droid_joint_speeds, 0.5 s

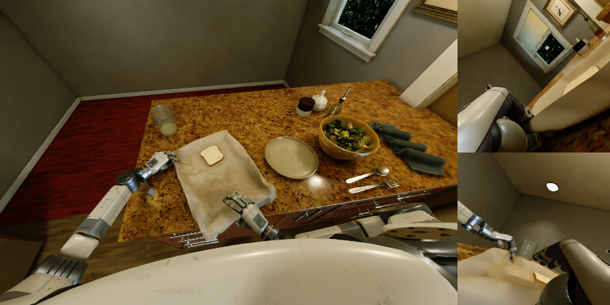R joints 17 52 -98 115 83 55 -44, 294 -51 980, 53 60 -60, 59 25 77, 95, tips 15 -9 124, 21 101 126, 4 102 125, -12 103 122, -28 102 104. L joints 15 34 -28 74 -50 33 75, 595 189 951, 50 -46 -74, -46 58 -67, 0, tips 14 -41 124, 22 -50 125, 5 -49 127, -12 -47 122, -27 -49 110. Torso joints 894. Base. Head -9 53. Camera 123 -12 1598, 59 -10 -80, -16 -99 0

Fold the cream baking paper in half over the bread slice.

[0.04, 0.06, 0.02, 0.00, -0.01, -0.03, 0.09, 0.01, 0.000, 0.000, 0.000, 0.000, 0.000, 0.000, 0.000, 0.000, 0.000, 0.000, 0.000, 0.000, 0.000, 0.000, 0.000, 0.00, 0.00, 0.00, 0.00, 0.00, 0.00, 0.00, 1.00, 0.000, 0.000, 0.000, 0.000, 0.000, 0.000, 0.000, 0.000, 0.000, 0.000, 0.000, 0.000, 0.000, 0.000, 0.000, 0.000, 0.000, 0.000, 0.000, 0.00, 0.00]
